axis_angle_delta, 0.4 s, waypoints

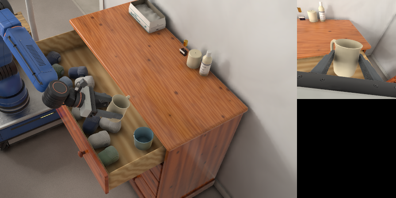R 1085 240 279, 31 83 -47, 93 -36 0, 77. Camera 1911 -229 1427, -53 40 -75, 54 84 7

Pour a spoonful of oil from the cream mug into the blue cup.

position: 1.6 1.3 -6.0; rotation: -0.93 0.35 0.08 16.0; gripper: 6.7
